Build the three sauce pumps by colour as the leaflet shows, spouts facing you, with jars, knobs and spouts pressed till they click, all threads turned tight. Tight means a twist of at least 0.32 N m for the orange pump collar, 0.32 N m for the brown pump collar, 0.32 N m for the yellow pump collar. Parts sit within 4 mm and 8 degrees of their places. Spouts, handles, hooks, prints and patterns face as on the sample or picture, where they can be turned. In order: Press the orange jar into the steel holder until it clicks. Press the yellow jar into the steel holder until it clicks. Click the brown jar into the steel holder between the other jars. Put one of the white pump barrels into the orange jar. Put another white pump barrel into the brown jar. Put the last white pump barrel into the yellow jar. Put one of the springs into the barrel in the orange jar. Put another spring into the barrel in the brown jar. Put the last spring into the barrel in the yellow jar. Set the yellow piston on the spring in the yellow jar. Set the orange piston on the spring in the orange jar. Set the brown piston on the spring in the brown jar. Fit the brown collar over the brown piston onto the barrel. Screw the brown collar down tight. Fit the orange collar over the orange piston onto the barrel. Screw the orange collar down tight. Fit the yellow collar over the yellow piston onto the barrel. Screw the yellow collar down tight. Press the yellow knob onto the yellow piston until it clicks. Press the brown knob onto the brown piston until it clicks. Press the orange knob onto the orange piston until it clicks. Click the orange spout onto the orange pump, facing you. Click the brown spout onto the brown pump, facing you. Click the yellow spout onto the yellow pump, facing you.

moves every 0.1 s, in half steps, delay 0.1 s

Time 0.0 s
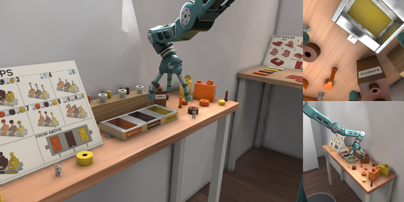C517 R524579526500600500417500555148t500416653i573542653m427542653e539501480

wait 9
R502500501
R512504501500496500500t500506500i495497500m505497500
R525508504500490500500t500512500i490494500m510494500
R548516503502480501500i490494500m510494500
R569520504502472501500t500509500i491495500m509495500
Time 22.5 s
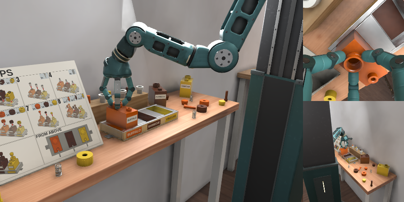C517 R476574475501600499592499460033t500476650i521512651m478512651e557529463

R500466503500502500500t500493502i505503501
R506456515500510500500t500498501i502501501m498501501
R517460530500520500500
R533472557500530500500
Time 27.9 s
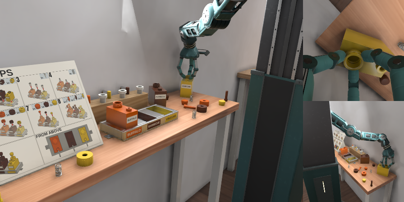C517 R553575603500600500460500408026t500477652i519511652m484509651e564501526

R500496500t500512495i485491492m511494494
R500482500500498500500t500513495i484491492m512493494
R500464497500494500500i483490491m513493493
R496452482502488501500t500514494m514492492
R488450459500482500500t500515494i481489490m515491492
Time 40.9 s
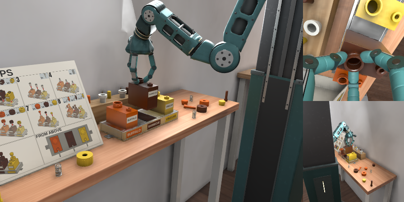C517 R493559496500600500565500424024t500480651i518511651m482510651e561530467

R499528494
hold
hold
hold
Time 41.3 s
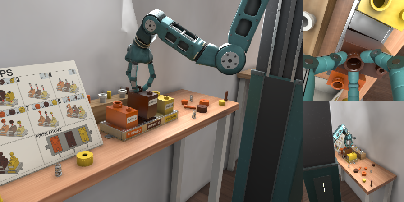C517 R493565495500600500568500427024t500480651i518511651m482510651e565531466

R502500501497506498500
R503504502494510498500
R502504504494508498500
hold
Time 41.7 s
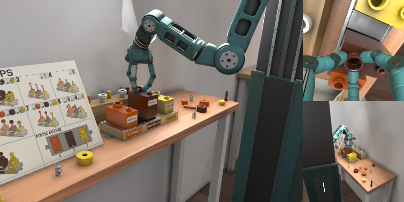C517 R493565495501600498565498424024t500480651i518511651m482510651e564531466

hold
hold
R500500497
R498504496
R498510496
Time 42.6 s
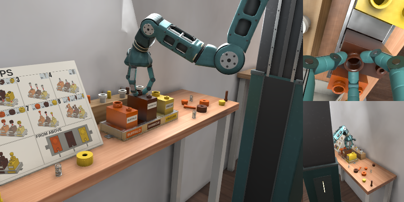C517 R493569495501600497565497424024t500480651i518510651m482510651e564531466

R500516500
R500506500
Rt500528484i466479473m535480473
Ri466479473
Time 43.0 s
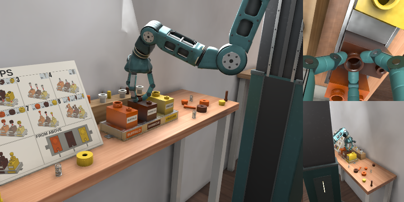C517 R493574495501600497565497424024t500480651i518510651m482510651e566531466

Rt500528483i466479472
R500500500500500500500i466479473
R501506498
R502514497502500501500
R505520496502500501500i466479473
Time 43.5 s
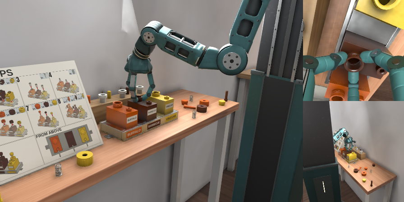C517 R493574495500600497565498424024t500480651i518510651m482510651e566532466

R506528495502500501500
R506532495500500500500
R506534495m535480472
hold
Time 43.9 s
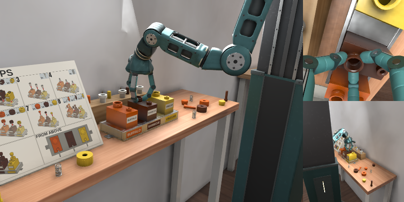C517 R493574495497600499565501424024t500480651i518510650m482510651e568532465

R505534496498500496500
hold
hold
R502516497t500522489i473484483m528484482
R500502500t500508497i490494496m511494496
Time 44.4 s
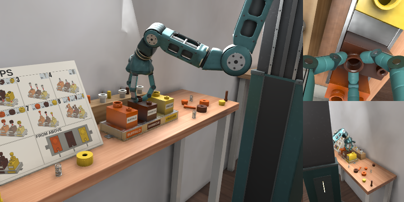C517 R493574495497600500565502424024t500480650i518510650m482510651e568532465

R500498500t500499500i500500501m500500501
Ri501500500m499500500
Rt500498499i501500499m499501499
Rt500499499i501500499m499501499
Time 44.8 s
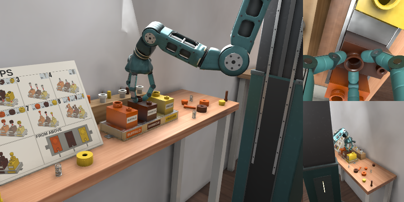C517 R493574495499600499565500424028t500478651i520511651m481511652e567532465

Rt500495500i505503500m494503500
Rt500492501i506504501m493504500
Rm493504501
R500502500i504502502m496502501
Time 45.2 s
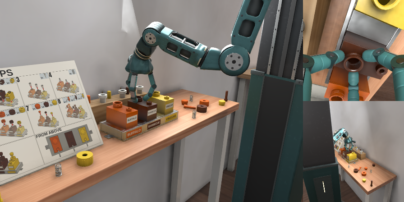C517 R493574495499600499565500424037t500473651i523513651m477514651e567532465

Rt500499501i504502502
Ri504502502
Rt500500501i505503502
hold
R500494500t500501500i503502501m501499500
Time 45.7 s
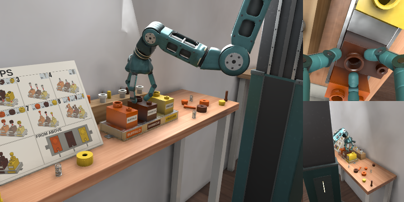C517 R493574495499600499565500424044t500469652i525514652m473516652e567532465

R502476501
R495462506502506501500
R488458516503512500500i499499500
R472466534501520498500
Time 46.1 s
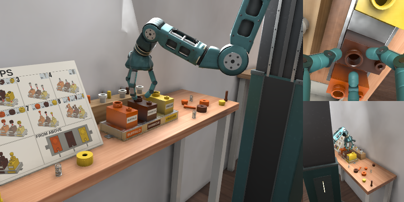C517 R493570495498600499564500423045t500470653i528516653m474515652e566532466

R454476558501524498500
R442490574501528498500
R440500580501528498500
R449510569501526498500
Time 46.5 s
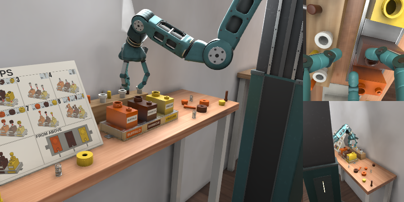C517 R485565505499600500550500414044t500470653i527515653m474515652e554528471

R466518549500520500500
R482518524502514501500
hold
hold
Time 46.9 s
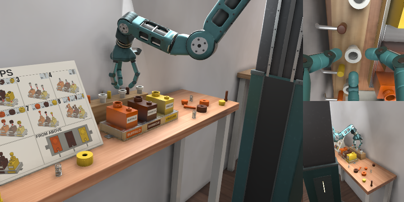C517 R477568516500600500537500407044t500470653i526515653m474515652e544522476

R501500498
hold
R500506500
R500514497
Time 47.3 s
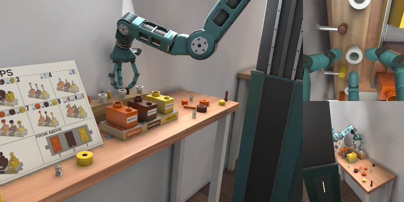C517 R477568516500600501536501407044t500470653i526515653m474515652e544522476

R501522496498500499500
R500524497
R500522500
R500518500
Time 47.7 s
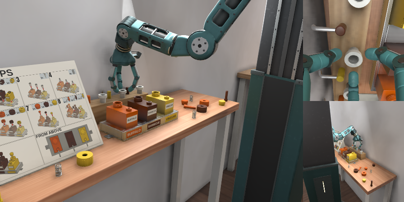C517 R477572516500600500536500407044t500470653i526515653m474515652e544522476

R502514501
R500506500
hold
hold
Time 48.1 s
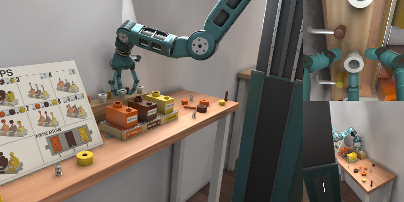C517 R477575516501600500536500407044t500470653i526515653m474515652e544523476

hold
R500500500t500503500i498499500m502499500
Rt500505500i496497500m504498500
Rt500505500
Rt500505500i496497500m504498500
Rt500504500i496497500m504498500
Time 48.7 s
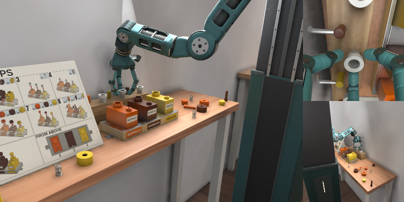C517 R477574516500600500536500407037t500474652i523514653m477514652e544523476

Rt500501499i498499499m502499499
Rt500506498i492495497m508495497
Rt500501500i498499500m501499500
Rt500506498i492496497m507496497
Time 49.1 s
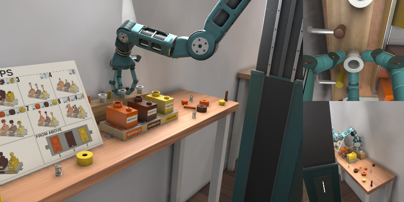C517 R477575516500600500536500407029t500477652i520511652m480511652e544523476

Rt500511496i487492494m512493494
Rt500513495i484491492m515491493
Rt500511496i486492493m514492494
Rm513493494
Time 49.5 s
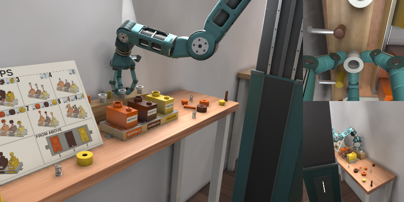C517 R477575516500600500536500407026t500479652i518511652m481511651e544523476

Rt500509496i488493494m511493495
Rt500508496i489494495m510494495
R500496500t500507497i491495496m509495496
R500482500m508495496
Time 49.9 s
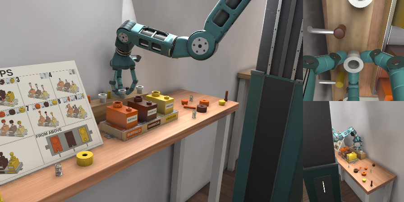C517 R477574516500600500536500407026t500479652i518511652m482511652e544523476

R500462500
R500432500m509495496
R500410500
R500408497
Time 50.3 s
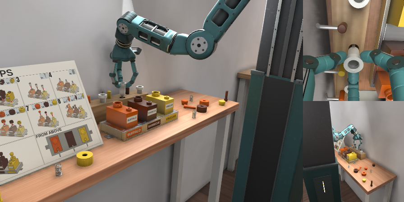C517 R477565516500600500536500407026t500479652i518511652m481511652e544522476

R500422490
R499440464500498500500
R498454439
R498466412500496500500
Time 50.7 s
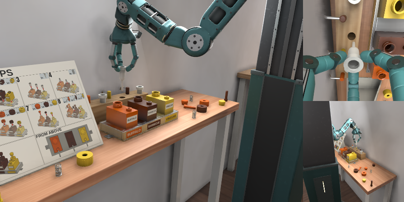C517 R476550511499600500537500407026t500479652i518511652m481511652e540520476

R498472396
R498478386498496499500
R498484389498496499500
R498494402498496499500
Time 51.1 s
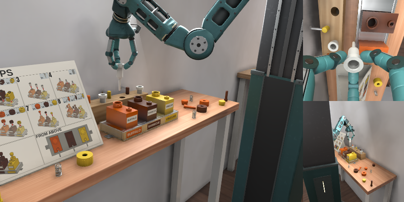C517 R476544490499600500539501408026t500479652i518511652m481511652e539521468

R500506420498496499500
R500520450
R500528477
R499522494
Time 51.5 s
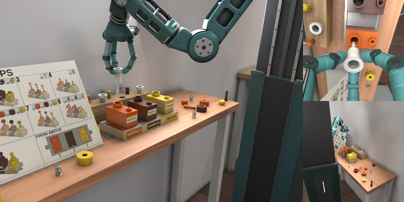C517 R476546476500600500541500409026t500479652i518511652m481511652e540522461

hold
hold
hold
R503518500
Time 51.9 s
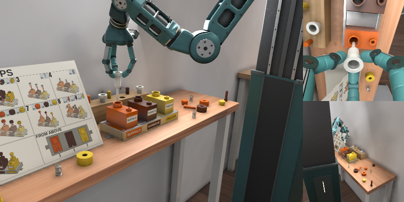C517 R476548476500600500541500409026t500479652i518511652m481511652e541523460

R503538500
R503554500
R502558501500500503500
R503560500
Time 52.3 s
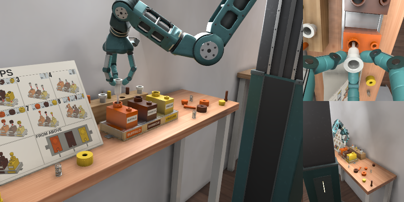C517 R477556476500600500541500409026t500479652i518511652m481511652e544524460

R500560500
R498560499
R500556500
R501540498
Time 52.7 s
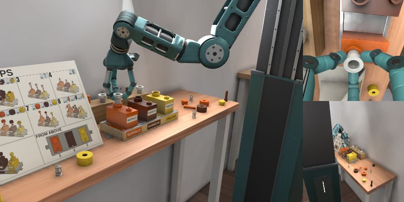C517 R477568476499600500541500409026t500479652i518511652m481511652e548526461

R500522500
R500508500
Rt500508497i490494495
hold
